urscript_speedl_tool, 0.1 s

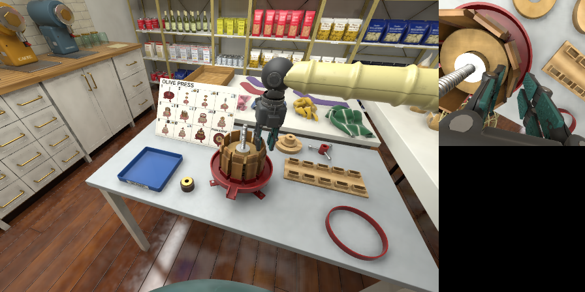R 156 395 489, 0 100 0, 100 0 1, 32. Head 11 40. Camera 1353, 0 64 77, 100 0 0

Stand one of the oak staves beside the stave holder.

speedl(in_tool([0.001, 0.005, -0.001, 0.00, 0.00, 0.00]), a=5)
rq_move(254)
set_head([0.00, 0.00])
